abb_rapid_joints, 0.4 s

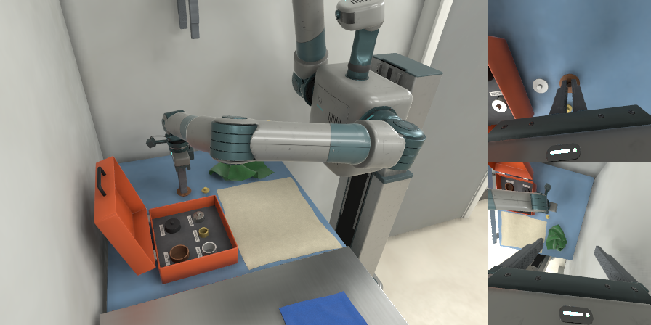R joints 166 -17 146 82 22 95 146, 503 -279 514, 0 0 -100, 9 -100 0, 128. L joints 100 -2 -110 81 -77 72 -101, 591 -116 22, 0 0 -100, 1 -100 0, 11. Torso joints 656. Base. Camera 673 789 749, -26 -78 -57, -95 31 2
T_ROB_R: MoveAbsJ [165.7,-17.4,146.4,81.9,22.4,94.5,146.2], vmax, fine, tool0;
T_ROB_R: g_MoveTo 128.0;
T_ROB_L: MoveAbsJ [99.7,-2.1,-110.3,80.7,-76.7,71.7,-100.7], vmax, fine, tool0;
T_ROB_L: g_MoveTo 10.6;
Set_torso [656.3];
Set_base [0.0,0.0,0.0];

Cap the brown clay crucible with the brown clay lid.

T_ROB_L: MoveAbsJ [100.9,-1.8,-109.5,80.9,-75.8,72.7,-100.9], vmax, fine, tool0;
T_ROB_L: g_MoveTo 7.9;
Set_base [0.1,0.0,0.0];
